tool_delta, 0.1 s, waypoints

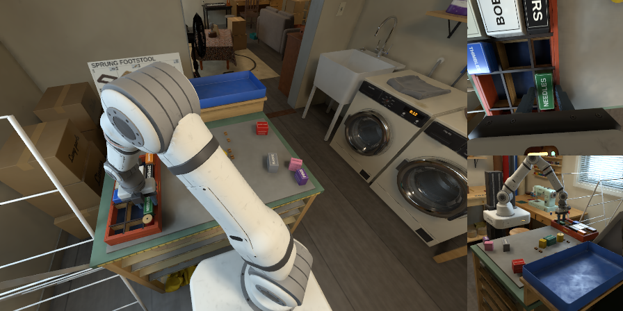R -326 636 343, 0 100 1, 96 0 28, 41. Base. Camera 715, 0 73 68, 100 0 0

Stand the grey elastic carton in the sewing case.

R500503479500500501500 B500500500
